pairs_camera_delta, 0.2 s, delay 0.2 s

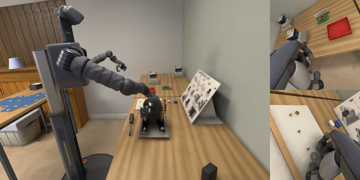R 156 136 1225, 8 94 32, 89 -22 41, 20, tips 17 22 106, 17 71 107, 6 43 74, -10 40 66, -21 39 60. L -141 -194 1559, 9 94 32, -97 16 -20, 17, tips 17 -24 107, 17 -70 108, 6 -43 74, -10 -40 66, -21 -39 59. Base. Camera 538, -8 -94 -32

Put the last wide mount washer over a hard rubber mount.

R: position x=-1 y=+2 z=+1 rotation rx=+0.0 ry=+0.0 rz=+0.1 grip=-5 thumb thumb_x=+0 thumb_y=+4 thumb_z=+0 index index_x=+0 index_y=-3 index_z=+1 middle middle_x=+0 middle_y=+0 middle_z=+0 ring ring_x=+0 ring_y=+0 ring_z=+0 little little_x=+0 little_y=+0 little_z=+0 | L: position x=+0 y=+0 z=+0 thumb thumb_x=+0 thumb_y=+0 thumb_z=+0 index index_x=+0 index_y=+0 index_z=+0 middle middle_x=+0 middle_y=+0 middle_z=+0 ring ring_x=+0 ring_y=+0 ring_z=+0 little little_x=+0 little_y=+0 little_z=+0
